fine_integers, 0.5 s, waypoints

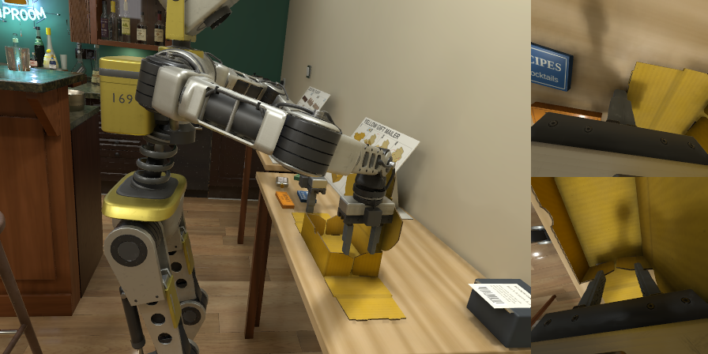R 485 -174 75, 3 0 -100, 99 14 3, 52. L 433 183 12, 0 0 -100, 12 -99 0, 0. Base. Camera 200 -931 480, 7 95 -32, 99 -4 11
48529,-17408,7545,20405,23589,303,5194,43346,18258,1201,-31327,-1965,-50,0,0,0,0

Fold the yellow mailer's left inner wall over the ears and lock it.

47896,-17604,6044,20530,23753,-73,5185,43574,17165,3540,-32105,-2065,-37,0,-2,-3,-5
